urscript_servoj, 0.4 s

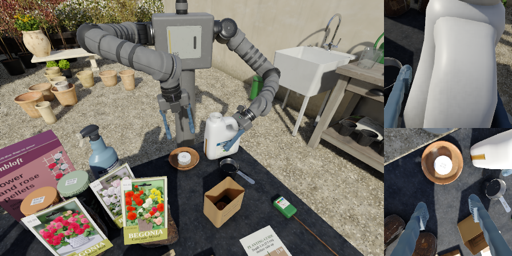R joints 99 25 -105 81 -101 90 -158, 596 -85 229, -2 13 -99, -7 99 14, 74. L joints 28 48 -47 102 -95 53 -72, 503 104 89, 20 -83 -53, -97 -24 0, 124. Camera 1159 -130 658, -80 13 -59, 16 99 0
servoj([1.7314, 0.4323, -1.8257, 1.4070, -1.7578, 1.5679, -2.7555]) # right
rq_move(104) # right
servoj([0.4843, 0.8463, -0.8273, 1.7773, -1.6651, 0.9199, -1.2521]) # left
rq_move(0) # left

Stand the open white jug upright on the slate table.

servoj([0.4405, 1.0213, -0.7256, 1.8628, -1.5183, 0.9788, -1.3329]) # left
